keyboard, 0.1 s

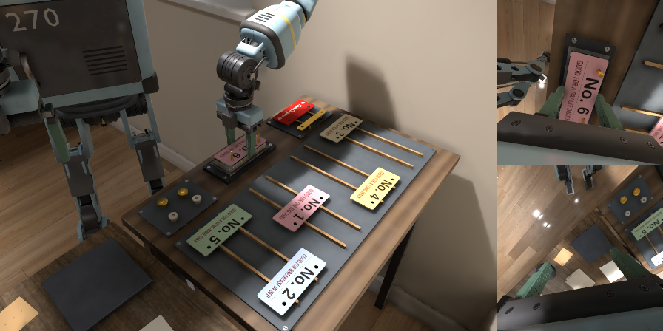R -358 372 460, 0 100 0, 95 0 32, 110. L -30 588 779, 0 100 0, 75 0 -66, 57. Base. Camera 627, -1 64 77, 100 2 0

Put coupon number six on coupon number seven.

L> d1 x6
